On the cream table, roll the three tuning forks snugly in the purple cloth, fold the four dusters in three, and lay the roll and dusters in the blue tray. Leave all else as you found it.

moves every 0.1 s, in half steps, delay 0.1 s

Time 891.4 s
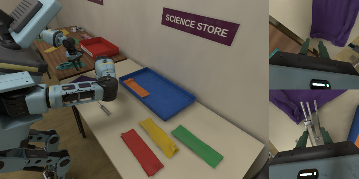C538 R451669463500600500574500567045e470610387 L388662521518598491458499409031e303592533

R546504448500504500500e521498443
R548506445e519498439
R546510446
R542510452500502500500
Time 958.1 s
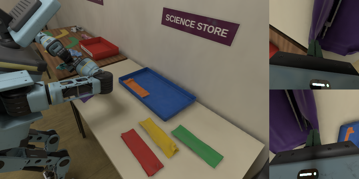C538 R428669477530590531563457565001e461611402 L391669511533590528440543433002e310597533

R486510486502498499500 L485512484
R489512487 L488512485502502499500
R489512487 L489516487500500500500
R489514487498500501500 L489518487498500501500
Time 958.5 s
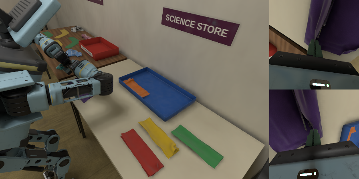C538 R426671474530590532562456565001e461612401 L389671508533590529439544434002e309600533

R489516489496500501500 L489520487
R490516491497500503500 L490520491499500503500
R493514492 L493518492497500503500
R495510493498500501500 L495512493
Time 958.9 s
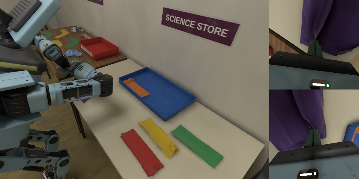C538 R423675472529591530563458566001e461615401 L386676506532591527439542433002e310602533

R497506497 L497506497
hold
R500500500
hold
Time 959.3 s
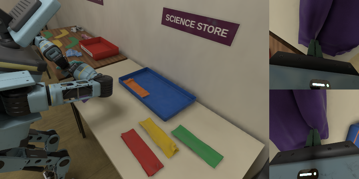C538 R423676471529591529563459566001e460615401 L386677505532591527439541433002e309602533

hold
hold
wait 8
R499500498500500500510 L497502499500500500510
R497500497500500500508 L497502497500500500508
